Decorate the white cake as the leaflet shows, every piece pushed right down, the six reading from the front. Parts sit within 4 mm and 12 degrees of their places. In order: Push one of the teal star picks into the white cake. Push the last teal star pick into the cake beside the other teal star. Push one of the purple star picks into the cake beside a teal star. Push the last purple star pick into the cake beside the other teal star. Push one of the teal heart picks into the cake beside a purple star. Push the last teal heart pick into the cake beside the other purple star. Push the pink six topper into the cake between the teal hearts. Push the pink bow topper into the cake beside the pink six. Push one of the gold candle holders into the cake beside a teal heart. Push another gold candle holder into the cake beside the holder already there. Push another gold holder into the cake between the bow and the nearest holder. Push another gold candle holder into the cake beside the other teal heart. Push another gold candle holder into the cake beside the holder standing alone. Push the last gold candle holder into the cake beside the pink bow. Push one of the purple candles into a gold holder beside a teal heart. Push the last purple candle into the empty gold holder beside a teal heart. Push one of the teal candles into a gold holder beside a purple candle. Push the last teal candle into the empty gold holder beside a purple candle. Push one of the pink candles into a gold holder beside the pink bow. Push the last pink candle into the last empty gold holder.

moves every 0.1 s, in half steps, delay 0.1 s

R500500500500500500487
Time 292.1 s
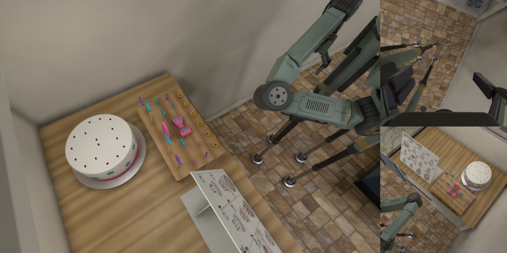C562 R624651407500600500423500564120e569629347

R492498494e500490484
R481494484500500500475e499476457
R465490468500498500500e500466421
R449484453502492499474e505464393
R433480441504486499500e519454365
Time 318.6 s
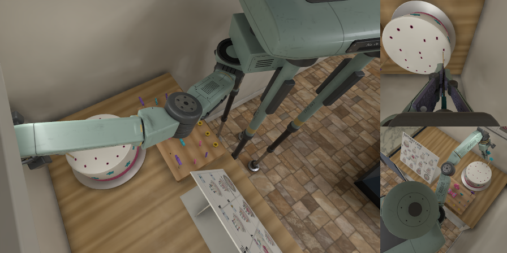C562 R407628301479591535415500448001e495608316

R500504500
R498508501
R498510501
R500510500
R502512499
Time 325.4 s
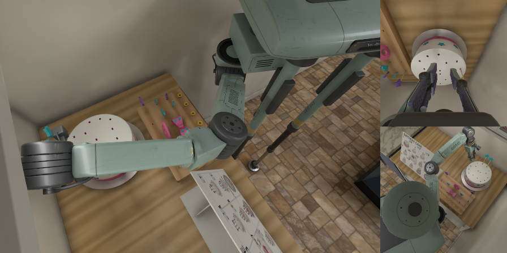C562 R434631295479592533415499447030e525611302

R607500538484502488500e599474507
R607500538482502486500
R609500538481500484500
R605500537481500484500e579486519
R607506536481500484500e579494519
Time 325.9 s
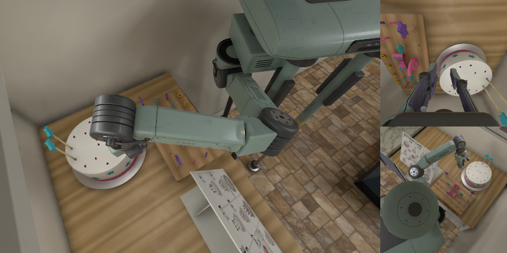C562 R460631303487597519415499448030e553605304

R600510534482502486500
R588514522487502489500
R574518508491500490500
R553520480494500493500
R533520458497500495500
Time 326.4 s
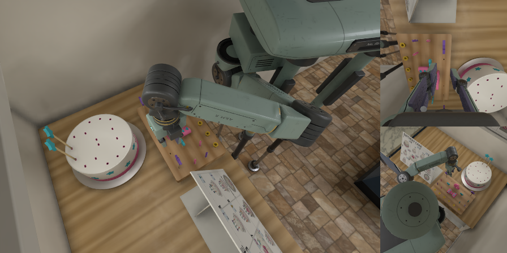C562 R487634311498600502415499448030e573605309

R516518457
R504518466499500498500
R498516478
R498512486
R500508492
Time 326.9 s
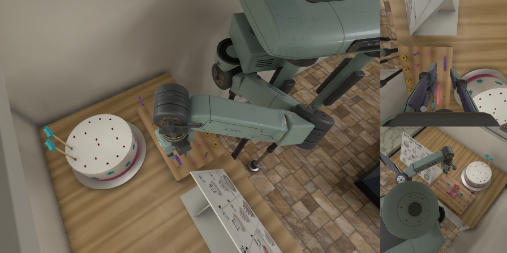C562 R492638302500600501415500448030e576609309

hold
R499502498
hold
R500502500
hold
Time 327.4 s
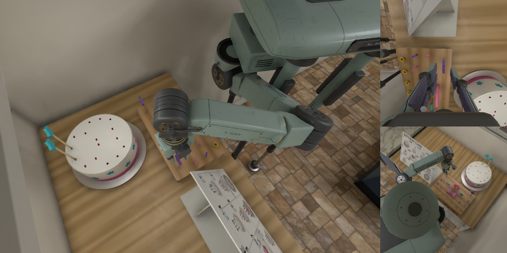C562 R492640300500600500415500448030e576610308

hold
hold
R498514499e506486509
R495532497e512482513
R498552499e513496509
R498562501
